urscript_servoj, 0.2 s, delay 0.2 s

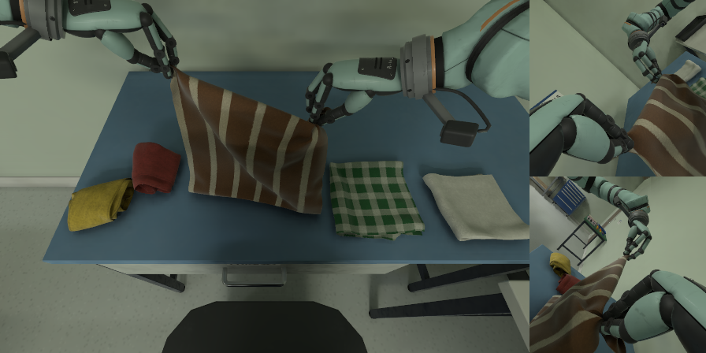R joints 71 76 -44 130 113 -46 8, 422 -76 1043, 11 37 -92, 28 88 39, 0, tips 13 30 105, 18 41 105, 5 42 106. L joints 77 84 -47 118 138 -50 -11, 466 134 1088, 13 -37 -92, -31 87 -39, 0, tips 11 -38 103, 17 -36 103, 3 -42 107. Torso joints 195. Base. Head 0 48. Camera 166 0 1299, 52 0 -86, 0 -100 0
servoj([1.2350, 1.3307, -0.7602, 2.2602, 1.9796, -0.8012, 0.1381]) # right
rq_move(255) # right
set_thumb([0.013, 0.030, 0.105]) # right
set_index([0.018, 0.041, 0.105]) # right
set_middle([0.005, 0.042, 0.106]) # right
servoj([1.3451, 1.4731, -0.8120, 2.0534, 2.4052, -0.8782, -0.1956]) # left
rq_move(255) # left
set_thumb([0.011, -0.038, 0.103]) # left
set_index([0.017, -0.036, 0.103]) # left
set_middle([0.003, -0.042, 0.107]) # left
set_torso([0.195])
set_base([0.000, 0.000, 0.0000])
set_head([-0.0004, 0.8386])

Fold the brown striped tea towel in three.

servoj([1.2210, 1.2985, -0.8048, 2.2176, 1.8843, -0.7948, 0.1682]) # right
set_thumb([0.017, 0.062, 0.088]) # right
set_index([0.015, 0.021, 0.094]) # right
set_middle([0.004, 0.032, 0.100]) # right
servoj([1.3523, 1.4124, -0.8713, 2.0054, 2.2807, -0.8478, -0.1480]) # left
set_thumb([0.016, -0.063, 0.089]) # left
set_index([0.015, -0.021, 0.094]) # left
set_middle([0.004, -0.028, 0.099]) # left
set_head([-0.0004, 0.8363])
